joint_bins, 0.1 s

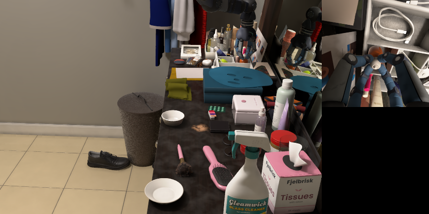R joints 44 40 46 5 -86 -104, 357 -361 71, 0 -1 -100, 57 82 -1, 18, tips 0 -17 146, 17 0 146, 0 17 146, -17 0 146. Torso joints 626. Base. Camera -1523 -77 720, 89 7 -45, 7 -100 0

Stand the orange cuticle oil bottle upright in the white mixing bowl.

128 128 128 128 128 128 5 128 128 128 128 128 128 128 128 128 128 128 128 128 128 128 128
